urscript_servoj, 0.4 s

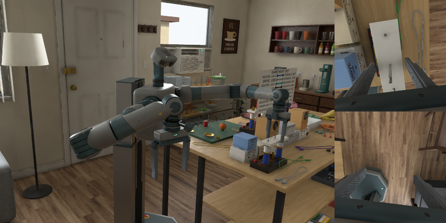R joints 110 104 -82 131 104 -114 68, 285 -545 233, 0 0 -100, -63 -78 0, 128. L joints 95 26 -88 73 -87 95 -76, 723 175 181, 0 0 -100, 83 -55 0, 78. Torso joints 656. Base. Camera 535 -1494 712, -26 93 -24, 96 28 3
servoj([1.9153, 1.8188, -1.4289, 2.2788, 1.8222, -1.9827, 1.1861]) # right
rq_move(0) # right
servoj([1.6576, 0.4589, -1.5308, 1.2766, -1.5195, 1.6654, -1.3325]) # left
rq_move(100) # left
set_torso([0.656])
set_base([0.000, 0.000, 0.0000])

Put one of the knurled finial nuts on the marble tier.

servoj([1.7680, 0.4560, -1.4903, 1.2426, -1.4554, 1.7818, -1.3482]) # left
set_base([0.000, 0.000, 0.0003])
